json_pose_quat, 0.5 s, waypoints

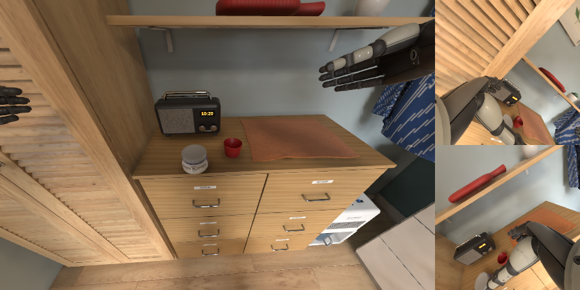R 484 -198 319, 41 80 -44, 81 -54 -23, 81, tips 13 -10 103, 18 89 104, 3 90 105, -11 90 102, -24 88 86. L 423 271 294, 26 -96 -13, -96 -27 8, 81, tips 13 24 96, 18 -100 98, 3 -101 99, -11 -101 96, -24 -97 79. Camera 238 -6 364, 79 -4 -61, -6 -100 0
{"right": {"position": [0.484, -0.198, 0.319], "rotation": [0.332, -0.775, -0.343, -0.414], "gripper": 0.081, "thumb": [0.013, -0.010, 0.103], "index": [0.018, 0.089, 0.104], "middle": [0.003, 0.090, 0.105], "ring": [-0.011, 0.090, 0.102], "little": [-0.024, 0.088, 0.086]}, "left": {"position": [0.423, 0.271, 0.294], "rotation": [0.421, 0.615, -0.434, 0.507], "gripper": 0.081, "thumb": [0.013, 0.024, 0.096], "index": [0.018, -0.100, 0.098], "middle": [0.003, -0.101, 0.099], "ring": [-0.011, -0.101, 0.096], "little": [-0.024, -0.097, 0.079]}}

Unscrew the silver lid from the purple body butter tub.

{"right": {"position": [0.520, -0.044, 0.293], "rotation": [0.269, -0.832, -0.428, -0.226]}, "left": {"position": [0.478, 0.185, 0.211], "rotation": [0.461, 0.545, -0.508, 0.482], "thumb": [0.013, 0.021, 0.098], "index": [0.018, -0.099, 0.098], "middle": [0.003, -0.099, 0.100], "ring": [-0.011, -0.100, 0.097], "little": [-0.024, -0.097, 0.078]}}
